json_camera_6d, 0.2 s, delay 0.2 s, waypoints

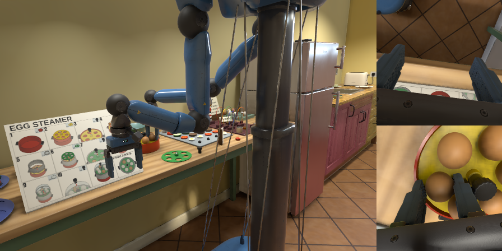R -196 65 1292, -1 97 24, -99 -5 16, 41. L -217 151 815, 4 97 25, -78 19 -59, 94. Base. Camera 446, -5 -97 -25
{"right": {"position": [-0.196, 0.065, 1.292], "rotation": [-0.167, 0.240, -0.956, -0.986, -0.049, 0.160], "gripper": 0.041}, "left": {"position": [-0.217, 0.151, 0.815], "rotation": [0.620, 0.169, -0.766, -0.783, 0.186, -0.593], "gripper": 0.094}, "base": [0.000, 0.000, 0.000]}

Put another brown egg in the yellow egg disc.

{"right": {"position": [-0.197, 0.055, 1.289], "rotation": [-0.166, 0.240, -0.956, -0.985, -0.093, 0.148], "gripper": 0.041}, "left": {"position": [-0.218, 0.151, 0.816], "rotation": [0.620, 0.167, -0.767, -0.784, 0.176, -0.595], "gripper": 0.094}, "base": [0.000, 0.001, 0.000]}
